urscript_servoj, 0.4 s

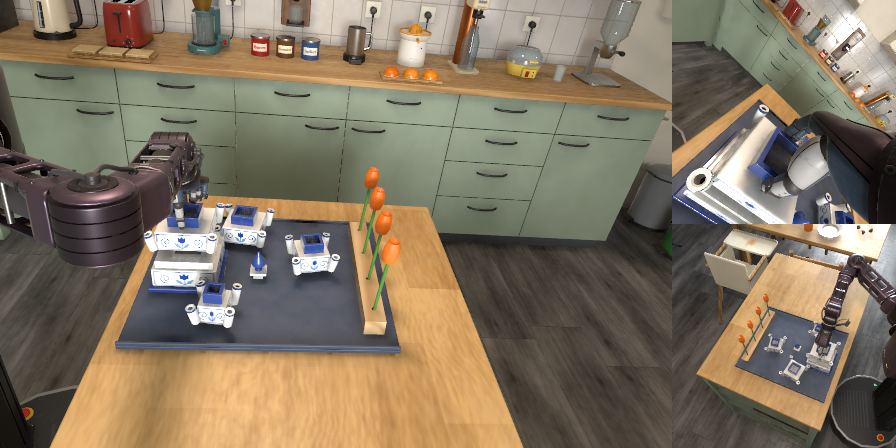R joints 101 58 -105 132 89 -45 2, 380 -78 1009, 1 0 -100, 32 95 0, 53, tips 13 7 105, 20 72 106, 5 72 105, -9 36 47, -19 35 42. Torso joints 684. Base. Camera 294 -925 1534, 37 76 -54, 92 -38 9
servoj([1.7691, 1.0189, -1.8383, 2.3030, 1.5464, -0.7828, 0.0386])
rq_move(88)
set_thumb([0.013, 0.007, 0.105])
set_index([0.020, 0.072, 0.106])
set_middle([0.005, 0.072, 0.105])
set_ring([-0.009, 0.036, 0.047])
set_little([-0.019, 0.035, 0.042])
set_torso([0.684])
set_base([0.000, 0.000, 0.0000])

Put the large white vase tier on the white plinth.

servoj([1.7318, 1.0209, -1.8530, 2.2946, 1.5157, -0.7616, 0.0309])
rq_move(136)
set_thumb([0.014, 0.029, 0.102])
set_index([0.019, 0.060, 0.105])
set_middle([0.005, 0.061, 0.103])
set_little([-0.018, 0.035, 0.042])
set_base([0.000, 0.000, 0.0005])
